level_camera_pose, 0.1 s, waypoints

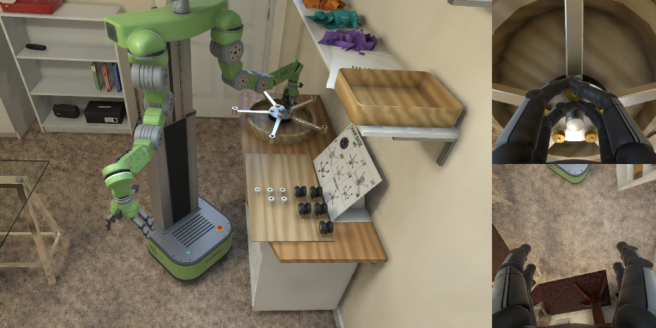R -342 1003 784, 0 100 0, 98 0 -20, 126, tips 18 -74 147, 18 74 147, -18 74 147, -18 -74 147. L 338 1102 1836, 0 100 0, 60 0 -80, 0, tips 19 -2 144, 18 -10 148, -18 -1 143, -18 8 147. Base. Camera 1978, 5 65 76, 100 -7 0
R414751446500600500598500480126t500500500i500500500m500500500r500500500 L585776709500600500560500420000t500500500i500500500m500500500r500500500 B500500500

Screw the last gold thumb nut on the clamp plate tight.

R415751446501600500598500481126 L585776709500600500525500403000t499489494i500530484m500517491r500475486
